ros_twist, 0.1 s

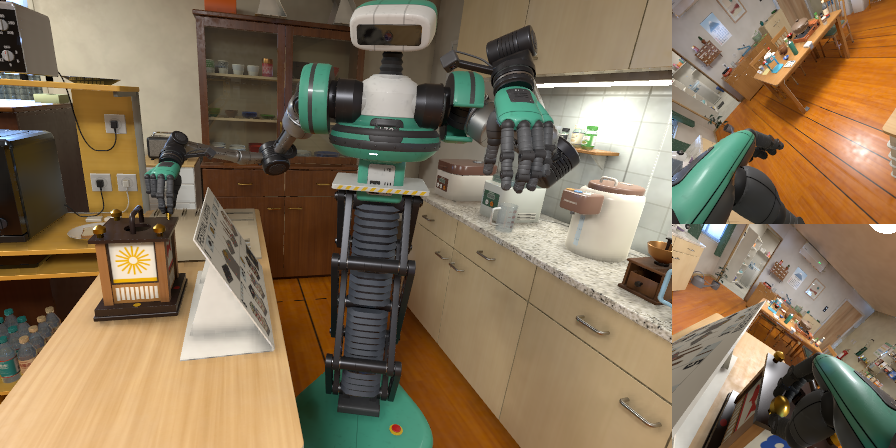R 244 -550 1068, 35 8 -93, 91 20 36, 19, tips 15 27 124, 24 61 125, 7 62 125, -10 43 56, -22 42 51. L 535 167 1268, 0 0 -100, -100 0 0, 96, tips 15 12 123, 21 -106 124, 4 -106 125, -13 -107 122, -28 -104 102. Base. Camera 1145 -35 1367, -95 -8 -32, -10 99 6

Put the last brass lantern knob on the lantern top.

right_twist: {linear: {x: 0.010, y: 0.005, z: 0.000}, angular: {x: -0.09, y: 0.52, z: 0.00}}
right_gripper: {position: 0.004}
right_thumb: {thumb_x: 0.000, thumb_y: 0.000, thumb_z: 0.000}
right_index: {index_x: 0.000, index_y: 0.000, index_z: 0.000}
right_middle: {middle_x: 0.000, middle_y: 0.000, middle_z: 0.000}
right_ring: {ring_x: 0.000, ring_y: 0.000, ring_z: 0.000}
right_little: {little_x: 0.000, little_y: 0.000, little_z: 0.000}
left_twist: {linear: {x: 0.000, y: 0.000, z: 0.000}, angular: {x: 0.00, y: 0.00, z: 0.00}}
left_gripper: {position: 0.096}
left_thumb: {thumb_x: 0.000, thumb_y: 0.000, thumb_z: 0.000}
left_index: {index_x: 0.000, index_y: 0.000, index_z: 0.000}
left_middle: {middle_x: 0.000, middle_y: 0.000, middle_z: 0.000}
left_ring: {ring_x: 0.000, ring_y: 0.000, ring_z: 0.000}
left_little: {little_x: 0.000, little_y: 0.000, little_z: 0.000}
cmd_vel: {linear: {x: 0.000, y: 0.000}, angular: {z: 0.00}}
